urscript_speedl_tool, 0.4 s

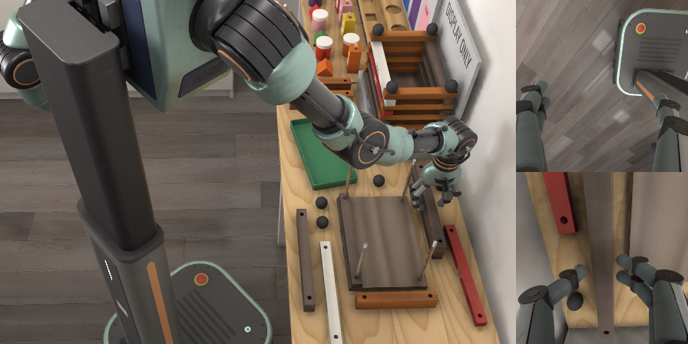R 431 1190 894, 0 100 0, -100 0 -2, 36, tips 0 -27 146, 12 26 147, -12 26 147. L -407 1337 1059, 0 100 0, 66 0 -75, 126, tips 0 75 145, 12 -74 147, -12 -74 147. Base. Camera 2044, 1 77 64, 100 -1 0

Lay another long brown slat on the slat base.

speedl(in_tool([0.000, 0.000, 0.000, 0.00, 0.00, 0.00]), a=5) # right
rq_move(204) # right
set_thumb([0.000, 0.012, 0.000]) # right
set_index([0.000, -0.015, 0.000]) # right
set_middle([0.000, -0.013, 0.000]) # right
speedl(in_tool([0.000, 0.000, 0.000, 0.00, 0.00, 0.00]), a=5) # left
rq_move(0) # left
set_thumb([0.000, 0.000, 0.000]) # left
set_index([0.000, 0.000, 0.000]) # left
set_middle([0.000, 0.000, 0.000]) # left
set_base([0.000, 0.000, 0.000])
